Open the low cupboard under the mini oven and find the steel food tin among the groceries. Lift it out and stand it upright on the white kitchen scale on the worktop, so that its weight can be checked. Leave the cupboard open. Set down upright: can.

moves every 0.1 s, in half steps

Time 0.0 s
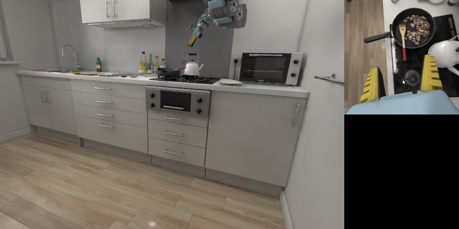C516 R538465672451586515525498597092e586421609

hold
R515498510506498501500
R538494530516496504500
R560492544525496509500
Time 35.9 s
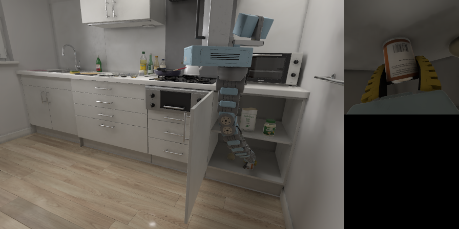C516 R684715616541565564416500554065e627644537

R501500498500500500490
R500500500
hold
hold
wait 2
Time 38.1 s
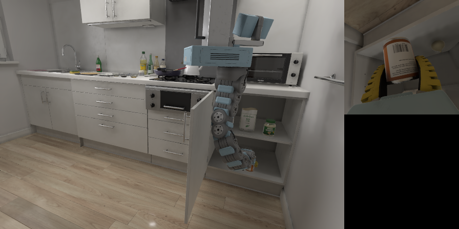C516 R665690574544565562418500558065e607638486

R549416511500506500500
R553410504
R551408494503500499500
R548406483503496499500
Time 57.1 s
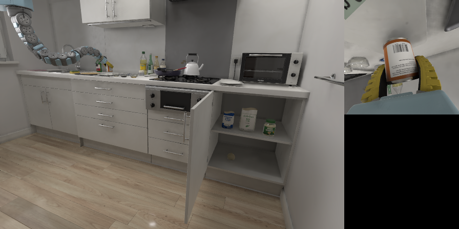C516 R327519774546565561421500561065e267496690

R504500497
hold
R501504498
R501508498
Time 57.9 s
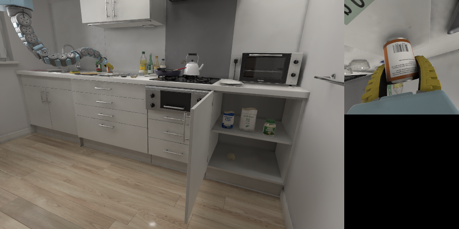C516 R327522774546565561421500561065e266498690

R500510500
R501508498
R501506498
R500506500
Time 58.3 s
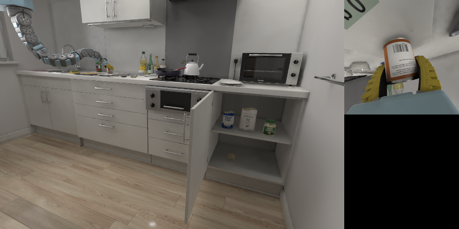C516 R327525774546565560421500561065e266499690

R499506502
R500506500
R500498500
R498498499
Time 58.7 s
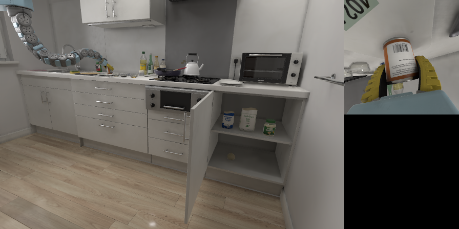C516 R327525774546565560421500561065e265499690

hold
hold
hold
hold
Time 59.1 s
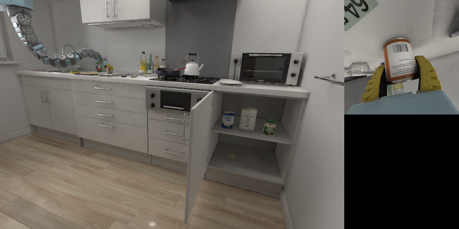C516 R327525774546565560421500561065e265499690

R500500500500500500524
hold
R500500500
hold
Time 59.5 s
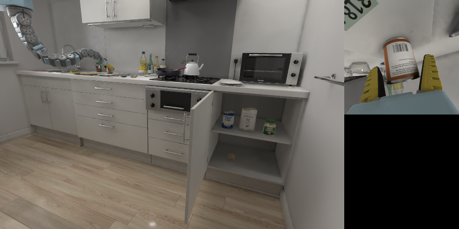C516 R327525774546565560421500561092e265499690

R497496496
R488484484
R480472473
R474464465
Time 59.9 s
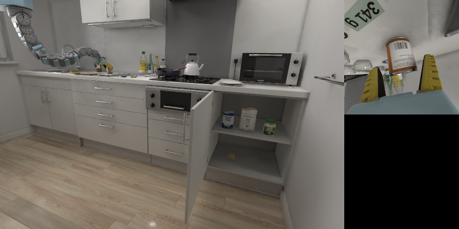C516 R324520770547565560421500561092e265498686

R467458459
R464456453
R463458450
R464460453
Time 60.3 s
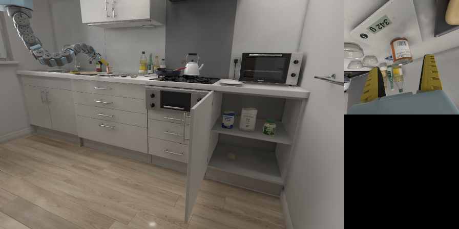C516 R316512759547565560421500561092e264494675

R468468458e496480452
R472474464
R479478472
R490488485
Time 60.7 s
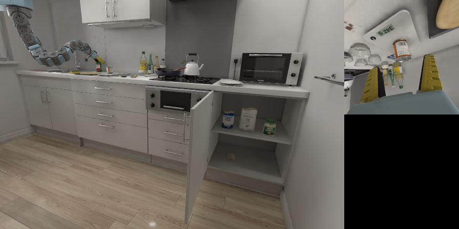C516 R310507752547565560421500561092e263491666

hold
hold
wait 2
R500498500
R498498499
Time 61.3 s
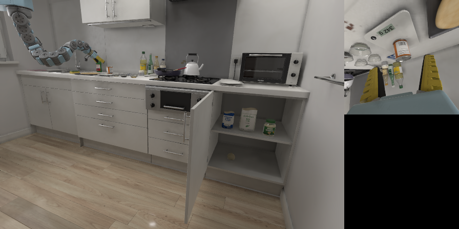C516 R310506752546565560421500561092e263491665

hold
hold
hold
hold
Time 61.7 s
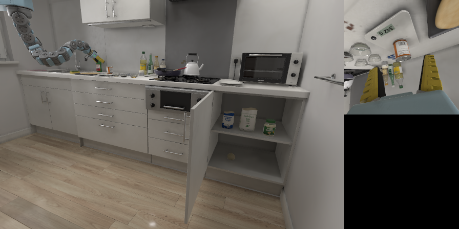C516 R310506752546565560421500561092e263491665

hold
hold
hold
hold
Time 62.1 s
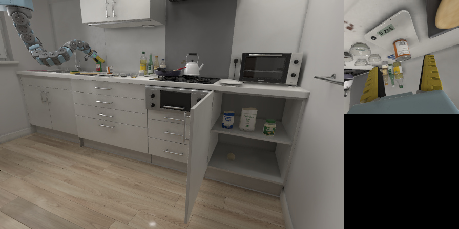C516 R310506752546565560421500561092e263491665

done
